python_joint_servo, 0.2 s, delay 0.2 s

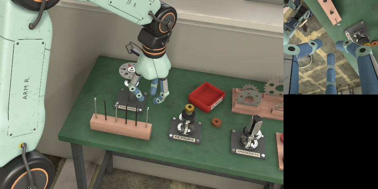R joints 53 9 114 9 52 26, 239 -327 207, -1 0 -100, 9 -100 0, 28, tips 0 -27 147, 17 10 147, -17 10 147. Torso joints 246. Camera -463 -165 872, 72 -14 -68, -15 -99 4
arm.servo_j([0.930, 0.152, 1.985, 0.148, 0.916, 0.461])
arm.gripper.move(0.028)
arm.move_thumb(0.000, -0.027, 0.147)
arm.move_index(0.017, 0.010, 0.147)
arm.move_middle(-0.017, 0.010, 0.147)
torso.move(0.246)

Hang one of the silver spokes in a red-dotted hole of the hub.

arm.servo_j([0.865, 0.264, 1.963, 0.165, 0.820, -0.336])
arm.gripper.move(0.016)
arm.move_thumb(0.000, -0.017, 0.147)
arm.move_index(0.014, 0.008, 0.147)
arm.move_middle(-0.014, 0.008, 0.147)
